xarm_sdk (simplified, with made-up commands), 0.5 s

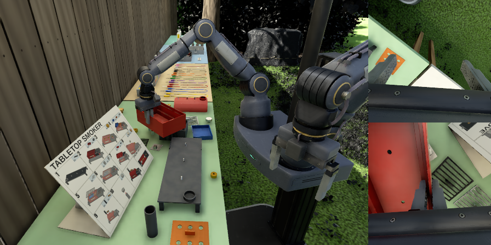R 558 -261 149, 0 -1 -100, 88 48 0, 8. L 273 389 298, 0 0 -100, -34 94 0, 110. Base. Camera 618 729 675, -20 -85 -48, -97 23 -1
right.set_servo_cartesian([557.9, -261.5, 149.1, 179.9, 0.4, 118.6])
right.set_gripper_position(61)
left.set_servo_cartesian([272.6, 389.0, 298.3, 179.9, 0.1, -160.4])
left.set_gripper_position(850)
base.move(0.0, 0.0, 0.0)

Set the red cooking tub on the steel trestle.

right.set_servo_cartesian([539.5, -116.3, 150.9, 180.4, 0.6, 93.5])
right.set_gripper_position(0)
left.set_servo_cartesian([272.6, 389.5, 298.5, 180.0, 0.1, -160.4])
base.move(0.0, 0.1, 0.0)
